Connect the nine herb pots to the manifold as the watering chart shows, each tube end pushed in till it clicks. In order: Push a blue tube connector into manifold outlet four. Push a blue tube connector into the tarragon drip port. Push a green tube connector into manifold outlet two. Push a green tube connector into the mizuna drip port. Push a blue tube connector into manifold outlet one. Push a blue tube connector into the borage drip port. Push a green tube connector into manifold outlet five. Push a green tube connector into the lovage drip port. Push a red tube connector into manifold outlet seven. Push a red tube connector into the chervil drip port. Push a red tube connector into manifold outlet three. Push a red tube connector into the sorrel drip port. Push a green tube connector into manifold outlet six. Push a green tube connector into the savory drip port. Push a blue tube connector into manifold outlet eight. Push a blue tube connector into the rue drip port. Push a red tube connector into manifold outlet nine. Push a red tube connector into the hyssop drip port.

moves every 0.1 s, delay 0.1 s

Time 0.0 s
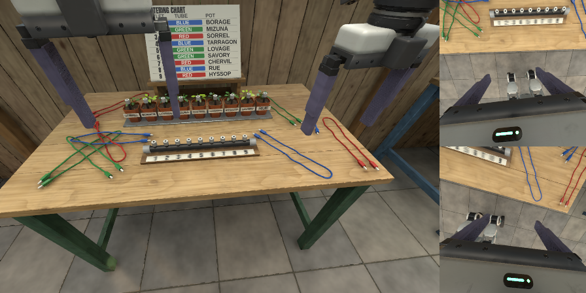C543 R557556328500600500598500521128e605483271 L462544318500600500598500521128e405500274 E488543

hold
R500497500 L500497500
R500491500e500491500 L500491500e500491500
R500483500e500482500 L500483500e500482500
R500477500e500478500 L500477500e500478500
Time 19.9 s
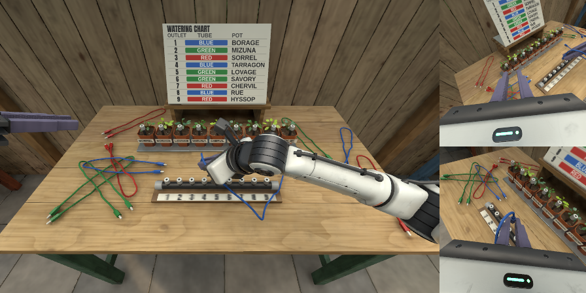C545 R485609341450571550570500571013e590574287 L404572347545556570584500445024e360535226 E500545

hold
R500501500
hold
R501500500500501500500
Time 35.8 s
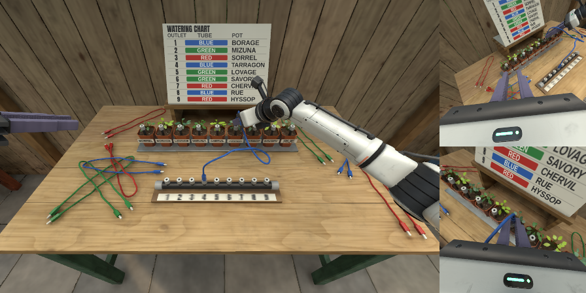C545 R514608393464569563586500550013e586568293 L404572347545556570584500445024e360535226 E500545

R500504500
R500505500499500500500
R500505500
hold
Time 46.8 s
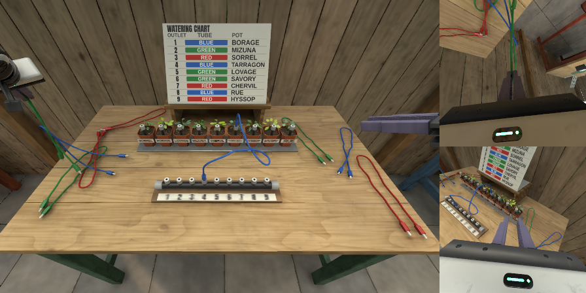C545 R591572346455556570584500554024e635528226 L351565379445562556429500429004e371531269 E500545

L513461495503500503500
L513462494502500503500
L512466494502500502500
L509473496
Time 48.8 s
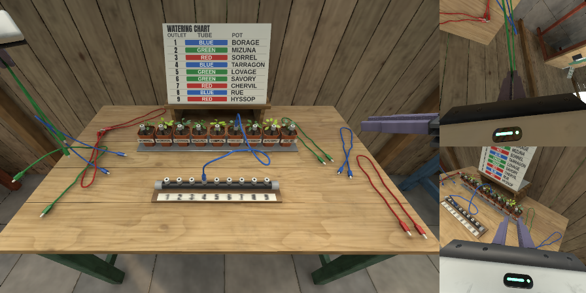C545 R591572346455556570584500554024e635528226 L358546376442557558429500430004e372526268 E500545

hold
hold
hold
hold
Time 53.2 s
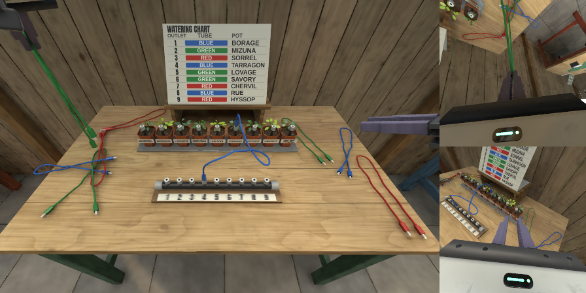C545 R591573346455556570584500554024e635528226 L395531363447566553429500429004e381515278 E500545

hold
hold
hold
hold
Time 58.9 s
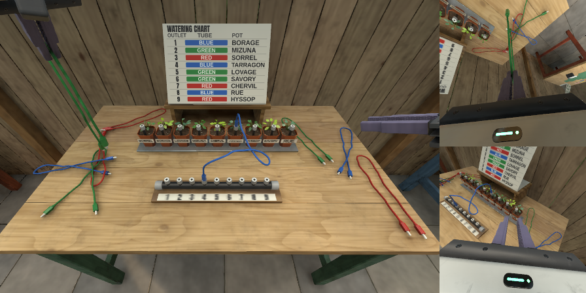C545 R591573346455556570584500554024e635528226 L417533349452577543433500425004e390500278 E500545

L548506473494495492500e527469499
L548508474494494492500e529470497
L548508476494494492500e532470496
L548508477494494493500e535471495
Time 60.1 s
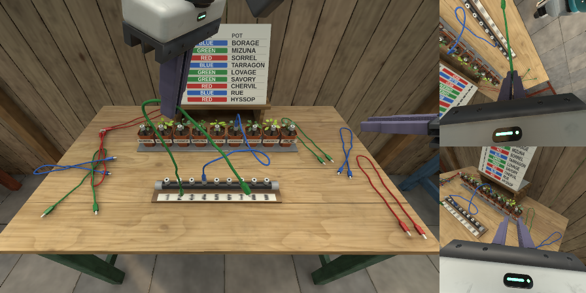C545 R591573346455556570584500554024e635528226 L483551319474596511462500407004e429481283 E500545

L527541490498492493500e509516516
L514548492498493495500
L500550495499495496500
L488549497500496498500
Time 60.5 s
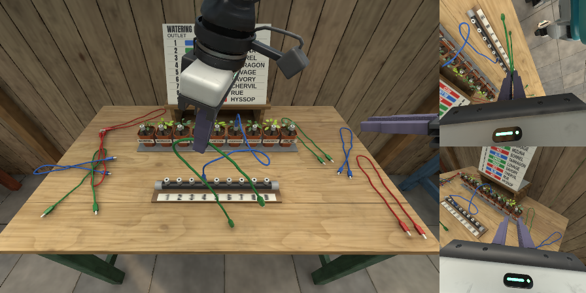C545 R591573346455556570584500554024e635528226 L487569316479598506471500404004e431489290 E500545

L480547498500496499500e484515508
L476546498500497500500e484513506
L473545499500498500500e483514506
L471543499500498501500
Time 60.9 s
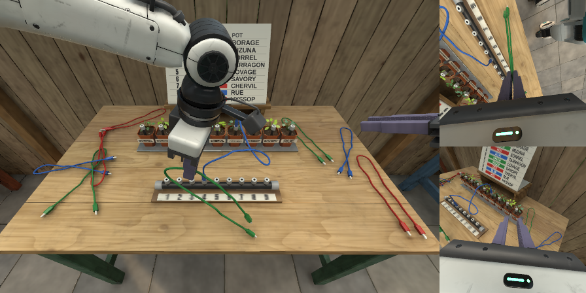C545 R591573346455556570584500554024e635528226 L477590315479598505475500403004e424496293 E500545

L469541498
L467541498501499501500
L466540499501499501500e482515503
L466539499500499501500e478521503
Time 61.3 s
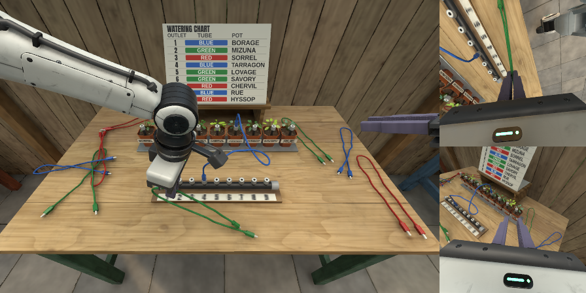C545 R591573346455556570584500554024e635528226 L463608315478597505477500403004e416503295 E500545

L465538499500499501500e469535503
L463538499501499501500e464545500
L462536499501499502500e460545494
L462534499e466541490
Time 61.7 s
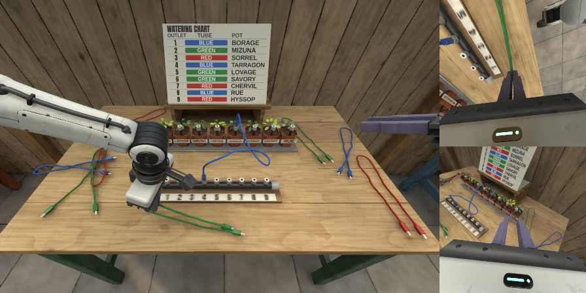C545 R591573346455556570584500554024e635528226 L447625314476597505479500402004e401521295 E500545

L462532499501500502500e468534486
L463529499501500502500e474528485
L470522499501500502500e479521486
L479515500e485517489
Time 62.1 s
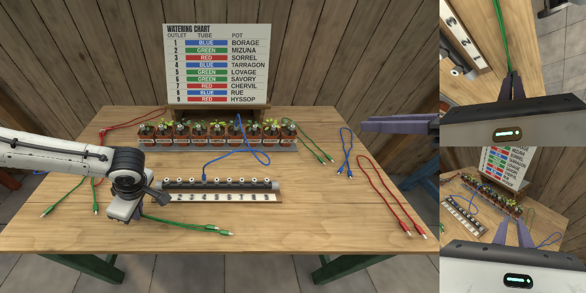C545 R591572346455556570584500554024e635528226 L432637314474596506479500402004e389533289 E500545

L488508500e492510493
L495504500
L498502500
hold
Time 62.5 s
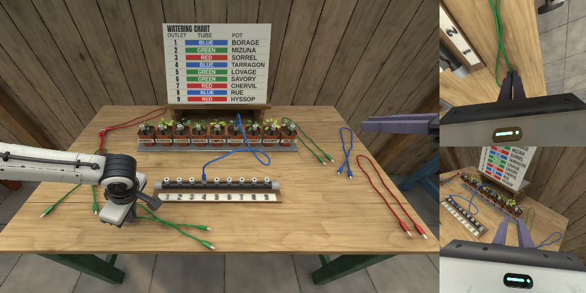C545 R591573346455556570584500554024e635528226 L428640314473596506479500402004e386536287 E500545

L500500500
hold
hold
hold
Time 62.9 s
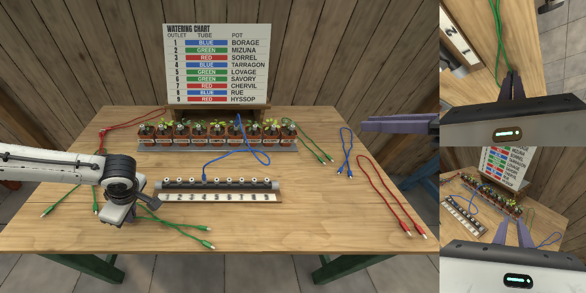C545 R591573346455556570584500554024e635528226 L428640314473596506479500402004e386536287 E500545

hold
L500500500500500500517
hold
hold
hold
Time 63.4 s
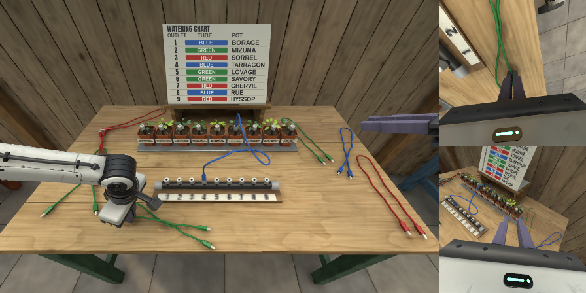C545 R591573346455556570584500554024e635528226 L428640314473596506479500402004e386536287 E500545

hold
hold
L501496500
L502490500
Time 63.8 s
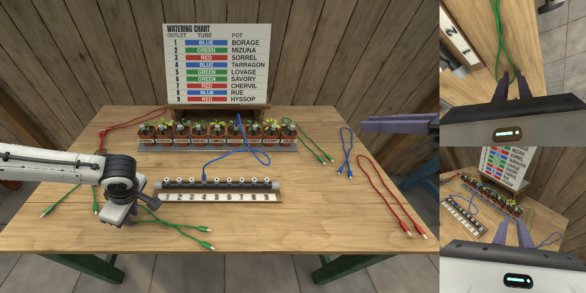C545 R591573346455556570584500554024e635528226 L428639314473596506479500402021e386536287 E500545

L504481499
L506472498
L507465498
L506459499
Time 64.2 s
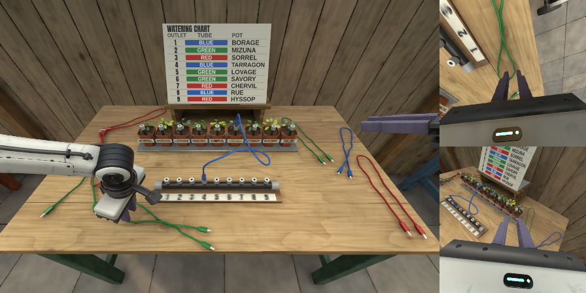C545 R591573346455556570584500554024e635528226 L431627313473596507479501402021e385530285 E500545

L504462499
L502471499e500485497
L501483499e502488499
Le501495500
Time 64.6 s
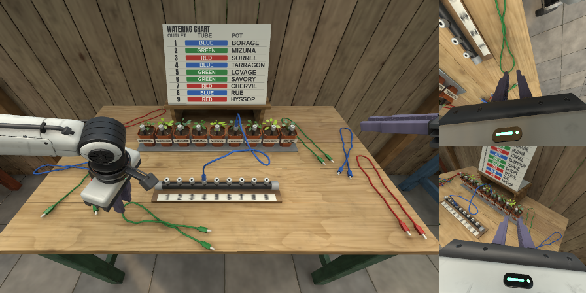C545 R591573346455556570584500554024e635528226 L432614313473596506479501402021e384524284 E500545

L500499500
hold
hold
L502501500501495499506
L504502500502489497500
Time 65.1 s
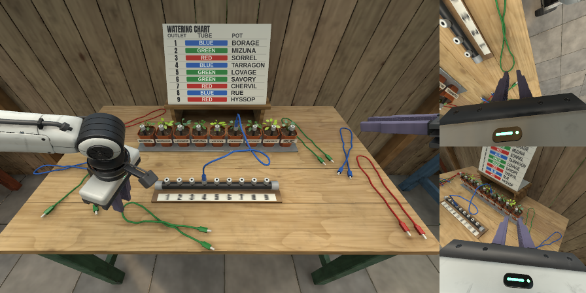C545 R591573346455556570584500554024e635528226 L432614313473596506480501402021e384524284 E500545

L507502499504481493500
L510502499505472490500
L513503498505467489497
L515503498504464489500
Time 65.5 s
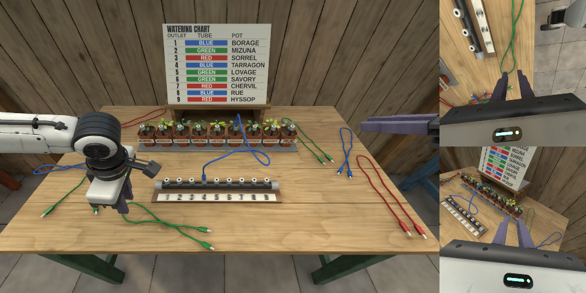C545 R591573346455556570584500554024e635528226 L436615312483598505514507401027e381527281 E500545

L516503498502463488500e493504493
L516503498501463488500e495503494
L517502498500464489500
L518503497498464489500
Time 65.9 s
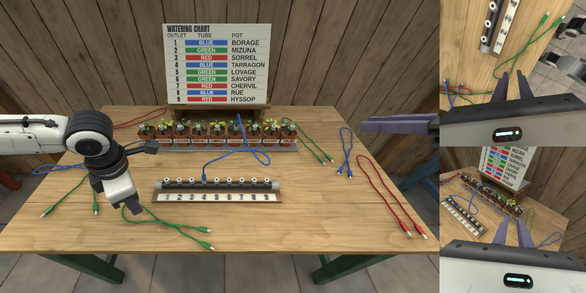C545 R591573346455556570584500554024e635528226 L443616312498600502566503425024e379529279 E500545

L518503497496463489500
L517503498495463490500
L518503498494464490500e496505496
L519504497493464490500e496505496
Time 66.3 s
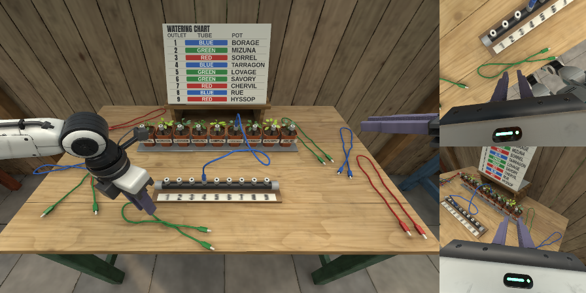C545 R591573346455556570584500554024e635528226 L451618310514599499595487471024e377532277 E500545

L519504497491464490500e496506496
L518504498490464490500e496507496
L518505498488465491500e498509498
L519505498487465491500e499508499
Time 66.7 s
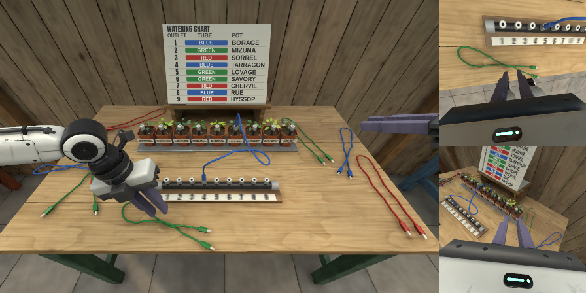C545 R591573346455556570584500554024e635528226 L459620309529596497592473527024e376536276 E500545

L519505498486466491500e498507498
L518506497484466491537
L518507497483467491500
L518508498482468492500
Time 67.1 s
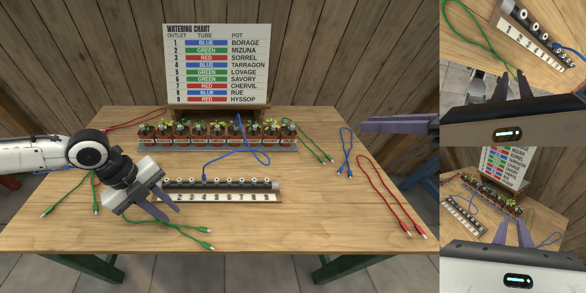C545 R591573346455556570584500554024e635528226 L468623308545589495556476579024e376539276 E500545

L517509498481469492500
L516510498482472493500
L513511498486480495500
L511511498491488496500e504506504
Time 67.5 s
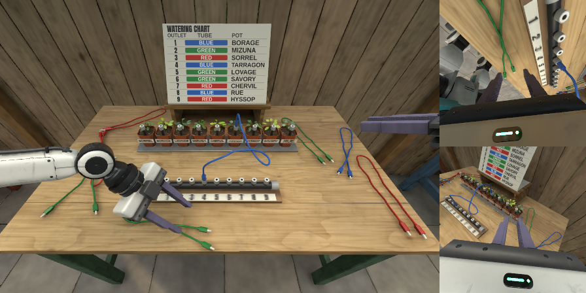C545 R591573346455556570584500554024e635528226 L474626307556583493520495598061e377544276 E500545

L507508499496494498500
L504505500
hold
L500501500
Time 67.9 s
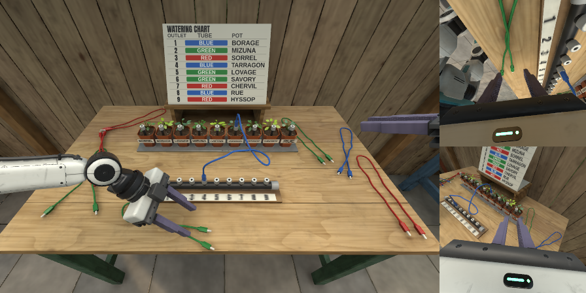C545 R591573346455556570584500554024e635528226 L477630307558581493513500599061e378545278 E500545

hold
hold
L507504498500502500465
L515509497500503500500
L517514498500504500500
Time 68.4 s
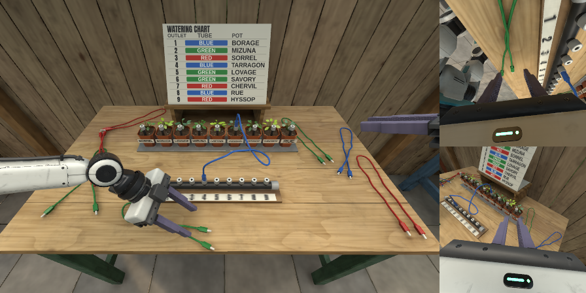C545 R591573346455556570584500554024e635528226 L479631307558581492515500599061e381547280 E500545

L515516498500504500500
L511516498
L507515499
L503513499
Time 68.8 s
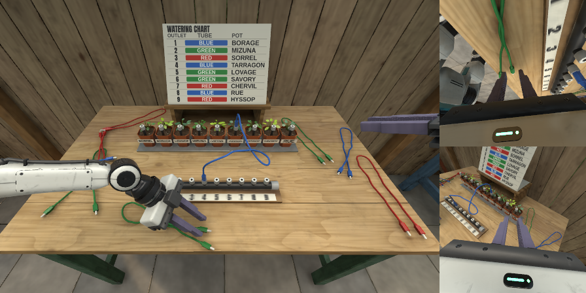C545 R591573346455556570584500554024e635528226 L485638306558581489519500598026e386551284 E500545

L501509500
L500505500
L500502500500500500473
hold
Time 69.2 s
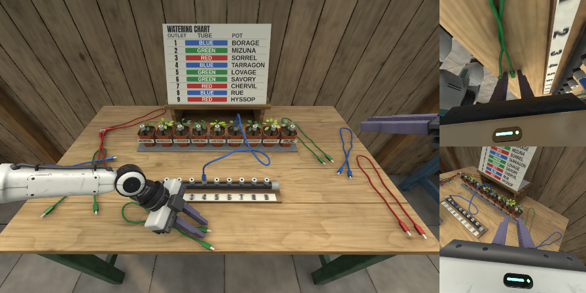C545 R591573346455556570584500554024e635528226 L486641306558581489519500598026e386552284 E500545

hold
hold
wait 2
L500500500
L500493500501500500500
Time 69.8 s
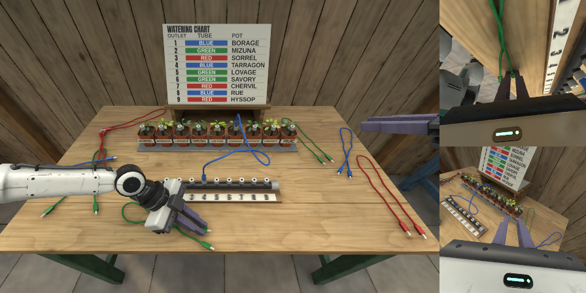C545 R591573346455556570584500554024e635528226 L486641306558581489519500598013e386552284 E500545

L500484501503501501500
L499471502511505506500e499473505
L498463504519509511500e501462508
L496463511525512515500e506462510
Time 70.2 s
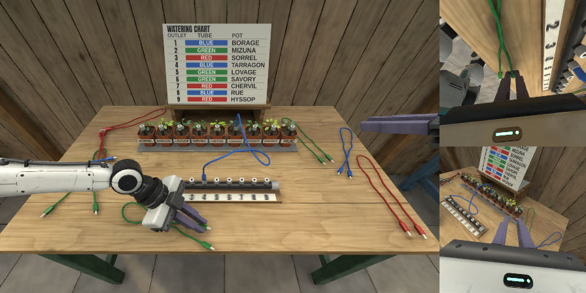C545 R591572346455556570584500554024e635528226 L485631306552585496524489597013e385542286 E500545

L493467517527514518500e512468512
L491472522527515520500e519469515
L490476525527516521500
L490479526526516523500
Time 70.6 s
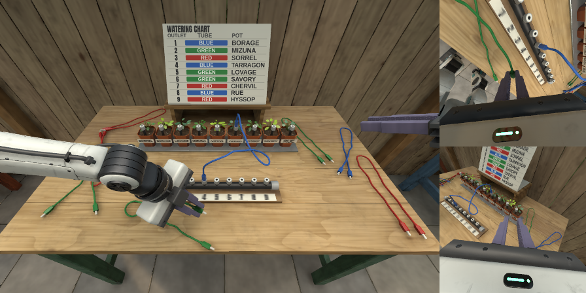C545 R591573346455556570584500554024e635528226 L482618314530592524550463578013e393529291 E500545

L489480526525515525500
L488480526523514527500e541474517
L487481526522513528500e544475515
L484481528520512529500e539484512
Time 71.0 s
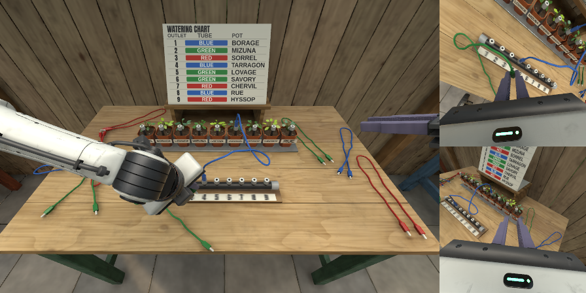C545 R591573346455556570584500554024e635528226 L477609326505584553580465549013e409518298 E500545

L480482529519512530500e531495509
L474488529517510529500
L472495527514507525500e513506506
L480508517508504515500e504518505
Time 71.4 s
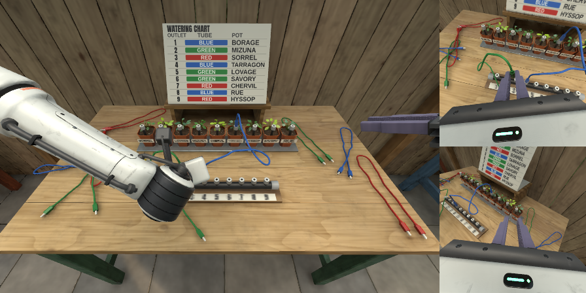C545 R591572346455556570584500554024e635528226 L467602338483564575596493528013e419517301 E500545

L491520506e500521505
L498517501
L500509500
hold
